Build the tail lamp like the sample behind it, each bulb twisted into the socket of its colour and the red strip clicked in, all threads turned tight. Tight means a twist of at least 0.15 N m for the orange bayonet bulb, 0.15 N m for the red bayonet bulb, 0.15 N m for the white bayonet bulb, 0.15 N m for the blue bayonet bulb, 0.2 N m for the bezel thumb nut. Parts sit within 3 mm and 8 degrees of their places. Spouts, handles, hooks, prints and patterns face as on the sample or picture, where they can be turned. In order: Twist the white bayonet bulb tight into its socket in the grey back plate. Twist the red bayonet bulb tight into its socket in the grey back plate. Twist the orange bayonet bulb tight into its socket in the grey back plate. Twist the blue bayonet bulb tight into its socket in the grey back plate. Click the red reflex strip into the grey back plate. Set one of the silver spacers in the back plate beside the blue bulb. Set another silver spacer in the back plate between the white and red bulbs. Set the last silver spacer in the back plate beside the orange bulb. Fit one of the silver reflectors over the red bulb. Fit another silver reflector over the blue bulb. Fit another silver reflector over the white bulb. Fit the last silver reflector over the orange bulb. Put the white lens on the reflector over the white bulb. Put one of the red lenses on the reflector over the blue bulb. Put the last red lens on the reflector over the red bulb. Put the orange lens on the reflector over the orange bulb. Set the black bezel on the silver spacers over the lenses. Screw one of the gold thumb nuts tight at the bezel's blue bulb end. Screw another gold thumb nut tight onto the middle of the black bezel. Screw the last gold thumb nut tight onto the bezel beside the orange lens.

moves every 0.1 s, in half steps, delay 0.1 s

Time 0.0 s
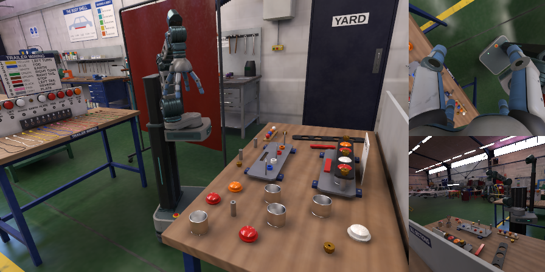C521 R472547542500600500517500598160t500407658i593500658m500593658r407500658e446514601

hold
B500500498
B500500493
B499500485
B498500476
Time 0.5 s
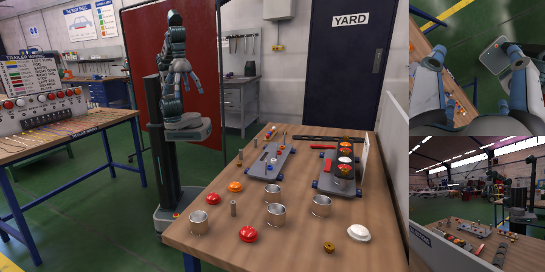C521 R471547542500600500519500598160t500407658i593500658m500593658r407500658e445514601

B498500468
B498500462
R500500500 B498500456
B497500450
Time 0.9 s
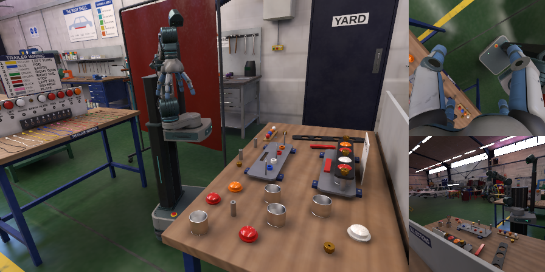C521 R460547541500600500528500596160t500407658i593500658m500593658r407500658e441514603

R498500501 B497500444
B497500439
B496500434
R500500500 B496500429
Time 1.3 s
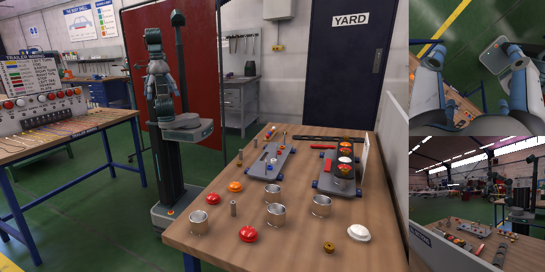C521 R442547542500600500545500589160t500407658i593500658m500593658r407500658e435514606

B496500425
B495500422
R500500500 B495500419
B495500417
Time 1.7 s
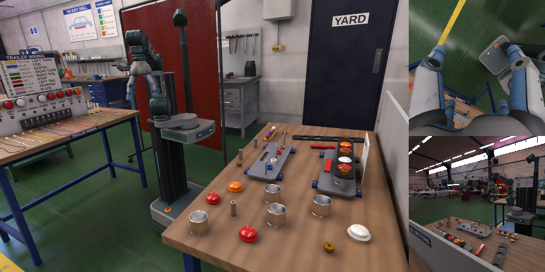C521 R419547549500600500564500577160t500407658i593500658m500593658r407500658e426514612

B495500416
B495500416
B496500416
B496501417
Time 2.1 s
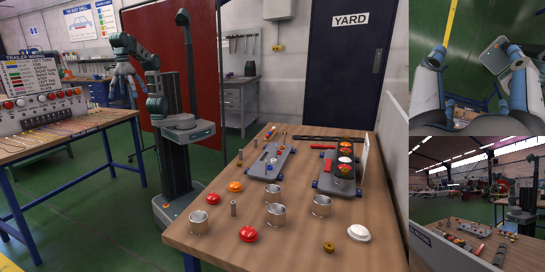C521 R396547562500600500581500559160t500407658i593500658m500593658r407500658e419514621

B495501418
B495500421
B495500424
B496500428
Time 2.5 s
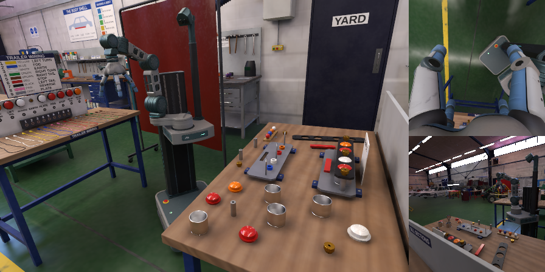C521 R377547579500600500593500537160t500407658i593500658m500593658r407500658e415514632

B496500432
B496500437
B497500442
B497500448
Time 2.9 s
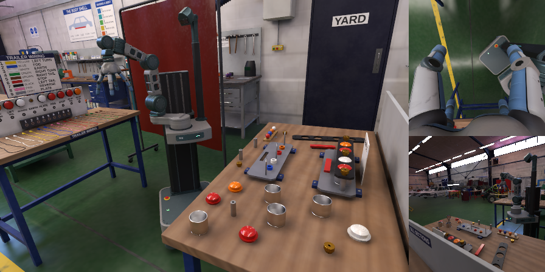C521 R366547597500600500598500518160t500407658i593500658m500593658r407500658e413514641

B497500455
B498500461
B498500468
R501500497 B498500475
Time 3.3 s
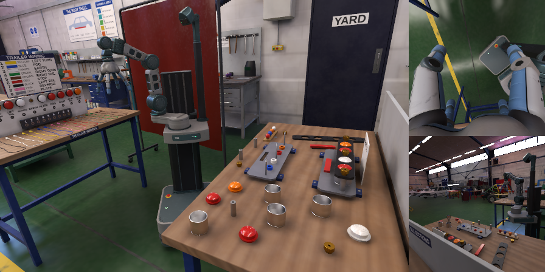C521 R360547610500600500600500504160t500407658i593500658m500593658r407500658e412514647

B499500483
R501500497 B500500490
B501500497
B507500497
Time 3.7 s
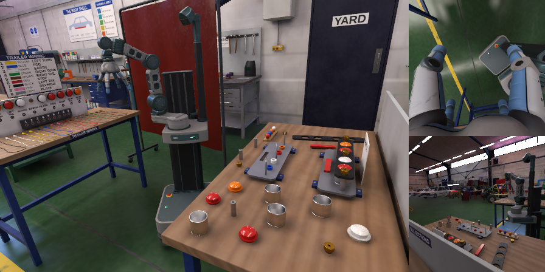C521 R359547614500600500600500500160t500407658i593500658m500593658r407500658e413514650

B518500493
B529500488
B539500485
B547499481
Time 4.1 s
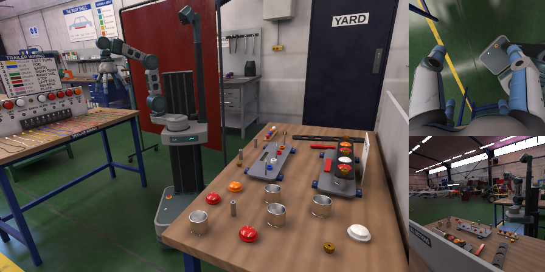C521 R358547607500600500600500497160t500407658i593500658m500593658r407500658e413514644

B554499476
B559499475
R500500500 B564499474
B566498471
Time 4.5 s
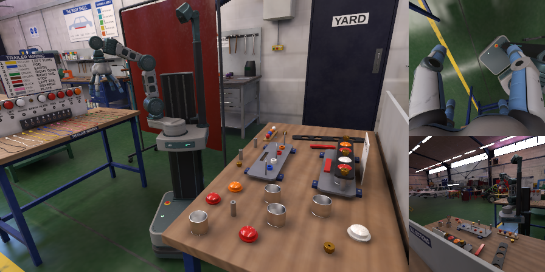C521 R354547589500600500600500490160t500407658i593500658m500593658r407500658e412514623

B567498470
B566498473
B563499475
B558499476
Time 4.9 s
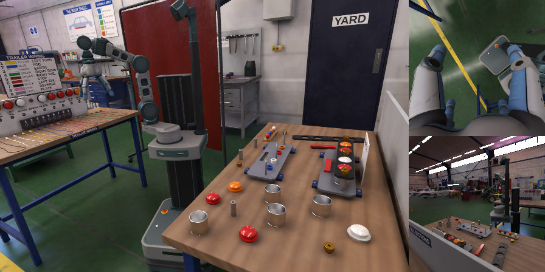C521 R349547569500600500598500481160t500407658i593500658m500593658r407500658e409514598

B552499478
B544499480
B535499485
B525500489
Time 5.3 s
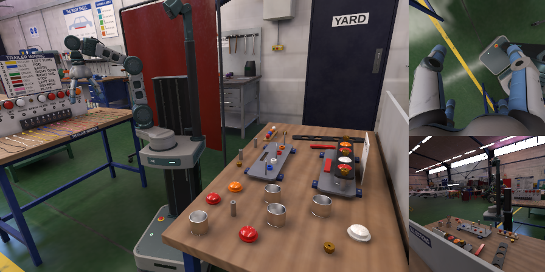C521 R343547554500600500597500475160t500407658i593500658m500593658r407500658e405514578

B515500495
hold
B502500504
B504500512
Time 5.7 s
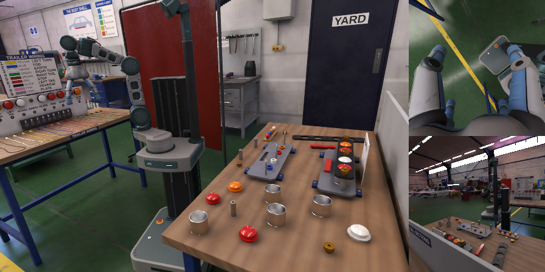C521 R342547550500600500597500474160t500407658i593500658m500593658r407500658e403514571

R498500496 B507500521
B509500530
B512500537
B514500544
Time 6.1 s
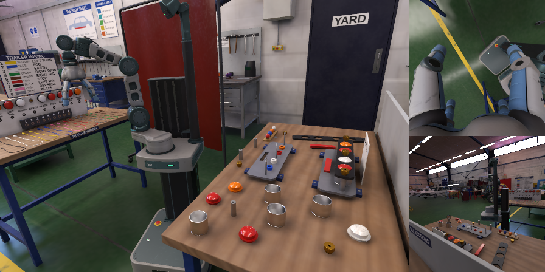C521 R342547540500600500598500481160t500407658i593500658m500593658r407500658e402514566

R500500496 B516501550
B518501557
B521501562
B522501566
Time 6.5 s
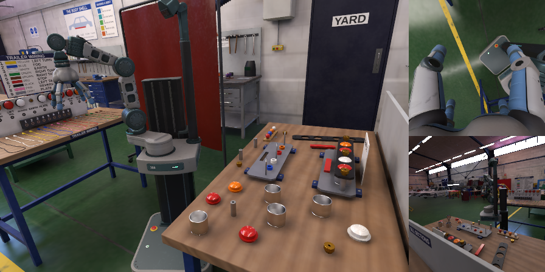C521 R344547518500600500600500496160t500407658i593500658m500593658r407500658e400514554

B524501572
B525502576
B526502580
B526502581
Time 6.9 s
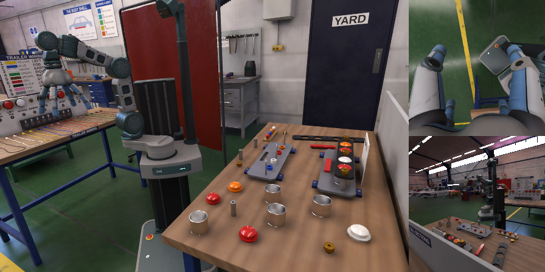C521 R353547488500600500598500518160t500407658i593500658m500593658r407500658e399514536

B527502582
B528502584
B528502585
R502500499 B528502584
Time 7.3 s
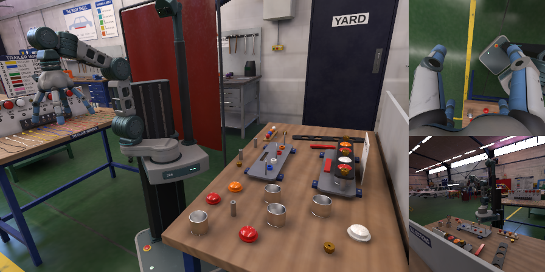C521 R371547457500600500591500542160t500407658i593500658m500593658r407500658e404514515

B527503582
B526502580
B525502576
B524502572
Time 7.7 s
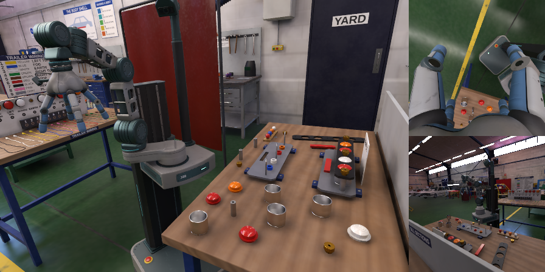C521 R396547432500600500578500563160t500407658i593500658m500593658r407500658e414514496

B523502569
B521502563
B520502557
B518502551
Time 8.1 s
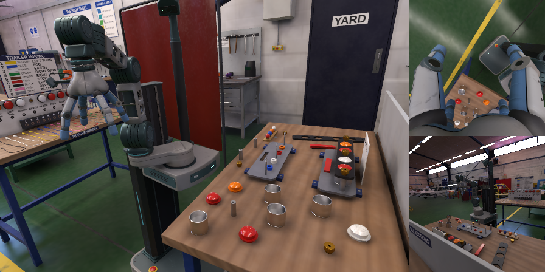C521 R421547416500600500563500577160t500407658i593500658m500593658r407500658e425514482

B515501544
R498498501 B512501537
B510501531
B508501525
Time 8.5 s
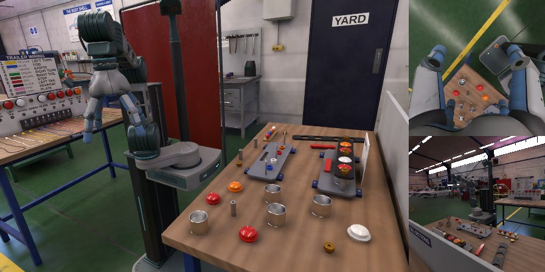C521 R438547409500600500553500585160t500407658i593500658m500593658r407500658e435514475

B506501517
R496500502 B503501509
hold
hold
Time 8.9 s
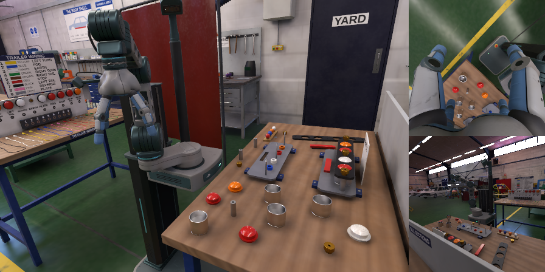C521 R444547407500600500549500587160t500407658i593500658m500593658r407500658e438514472

hold
hold
hold
hold
R515506519t500512500i488500500m500488500r512500500 B500500500
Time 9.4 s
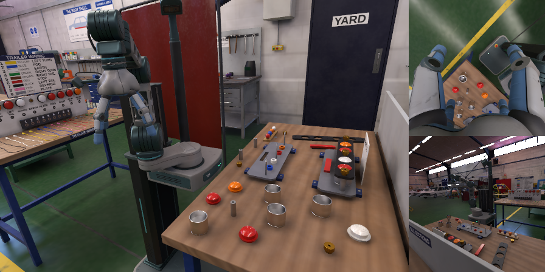C521 R443547407500600500549500587160t500407658i593500658m500593658r407500658e438514472

R529510535
R522506529t500511500i489500500m500489500r511500500
Rt500510499i490500499m500490499r510500499
R502502499t500511500i490500500m500490500r510500500
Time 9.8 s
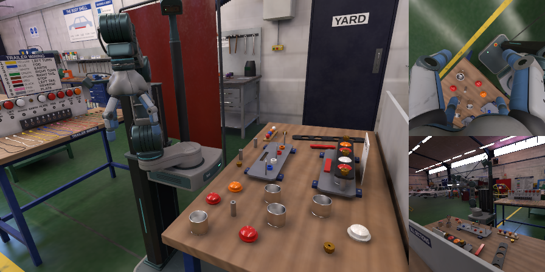C521 R447548412500600500549500587142t500420658i581500658m500581658r419500658e438514477

Rt500511500i489500500m500489500r511500500
Rt500512500i489500500m500489500r511500500
Rt500511500i489500500m500489500r511500500
Rt500511500i489500500m500489500r511500500
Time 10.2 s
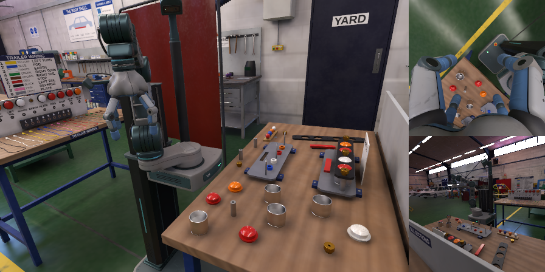C521 R448549412500600500549500587115t500434658i568500658m500568658r432500658e438514477

R505502497503500501500t500512500i489500500m500489500r511500500
R515506493t500512500i489500500m500489500r511500500
R523510492504500500500t500512500i489500500m500489500r511500500
R529514491507502501500t500512500i488500500m500488500r512500500
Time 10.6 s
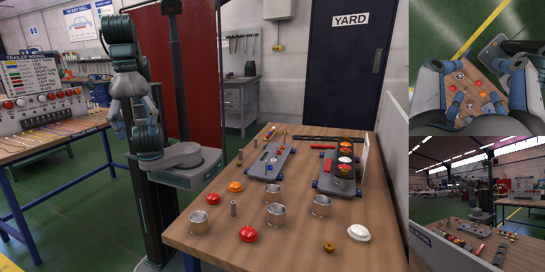C521 R449550411500600501549499587088t500449658i556500658m500556658r444500658e438514476

R537516490509502500500t500513500i488500500m500488500r512500500
R547518487510502502500t500513500i487500500m500487500r513500500
R554520488512502503500t500513500i487500500m500487500r513500500
R563524489512502503500t500506499i487500499m500487499r513500499
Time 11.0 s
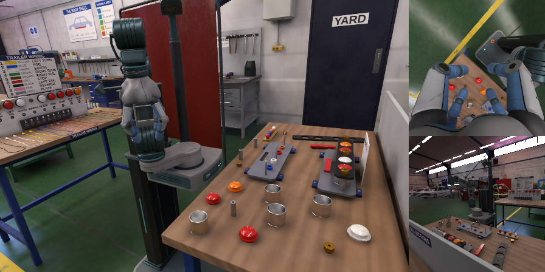C521 R458553410498600508550494586058t500464658i542500658m500542658r458500658e441514470

R570528490513504505500t500506499i488500499m500488499r512500499e538500458
R576530494514504507500t500512496i483500494m500483494r517500494
R585530498516504510500t500503500i496500500m500496500r504500500
R588532506517502512500t500511495i482500492m500482492r518500492
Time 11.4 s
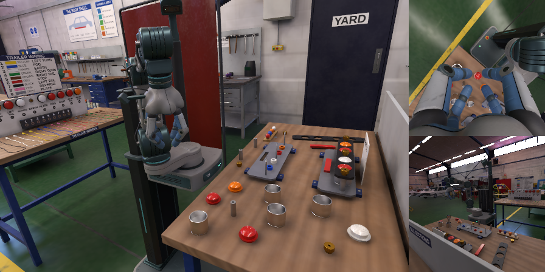C521 R473559408494598519553487584030t500476656i525500655m500525655r475500655e448514461

R595534511516502515500t500522488i466500479m500466479r534500479e565502455
R601536519516504517500t500504499i494500498m500494498r506500498e573502458
R606536529514504522500t500488506i515500508m500515508r485500508e579502461
R603536538513504525500i518500509r482500509e585504465
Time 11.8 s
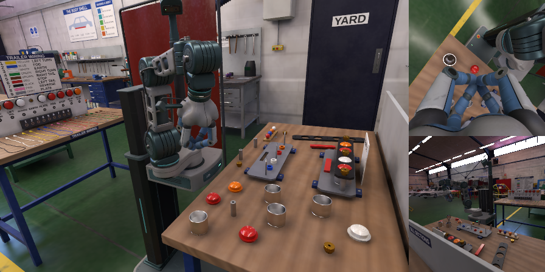C521 R493566412483594530557484581008t500485652i512500650m500512650r488500650e461514451

R603536547511502528500e593504473
R604536558509502529500e599506481
R602534570506502532500e606506491
R598534578501500535500m500501500e610508500
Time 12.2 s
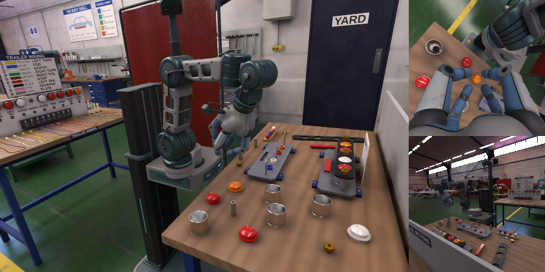C521 R515574423465586537561491579035t500473657i527500657m500527658r473500657e480515445

R595532586494498536500e611508513
R591528593490496535500e614508527
R592522599486492531500e613510540
R591520603482484524500e608510554
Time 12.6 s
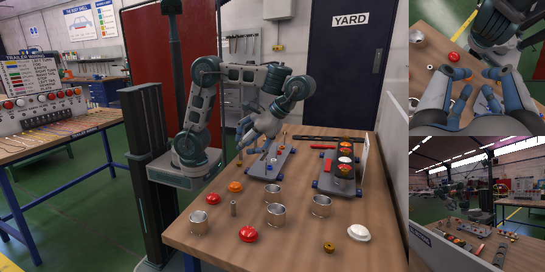C521 R534580441442575532559511580035t500473657i527500657m500527658r473500657e504517448

R592516610483474515500e601510566
R592516614486464504500e590508577
R593516622489456496500e582508588
R588518634491454489500e572508599
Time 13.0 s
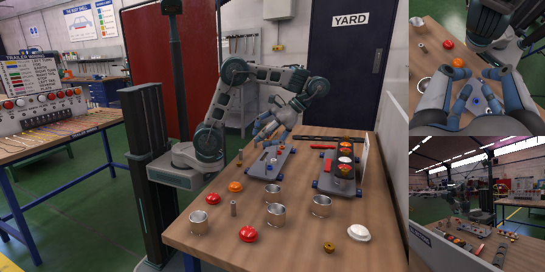C521 R553583464431572509540526588035t500473657i527500657m500527658r473500657e526519461

R580518646492454486500e562508606
R569520655493456485500e552508613
R553518663498456486500e540508616
R536518669500458485500e528508619
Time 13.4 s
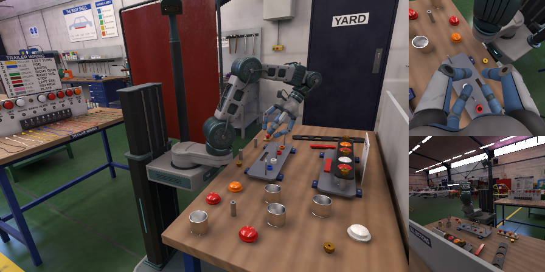C521 R569588495439577483511530595035t500473657i527500657m500527658r473500657e540521483

R519518672500460485500e517508620
R506518676501462484500e507510620
R499522679500472480500e498512620
R504528676498498468500e496516612
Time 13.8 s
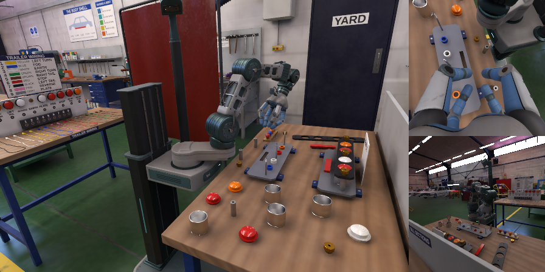C521 R573592531455583466487531594035t500473657i527500657m500527658r473500657e545523509

R521532656499530459500e501520590
R537532624500552456500e507522563
R547530597501562458500e510520546
R549526583503566463500
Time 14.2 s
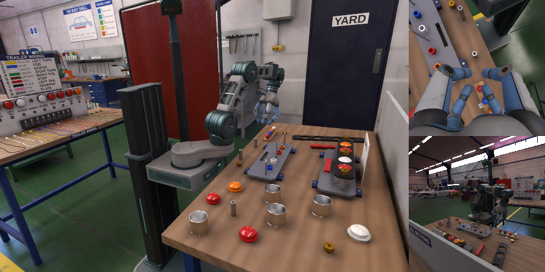C521 R578598562472592472518534592036t500473657i527500657m500527658r473500657e545528529

R548522575506564466500
R545518570507562468500e508518523
R542514562507558472500e511520519
R541512556509552476500e508518518
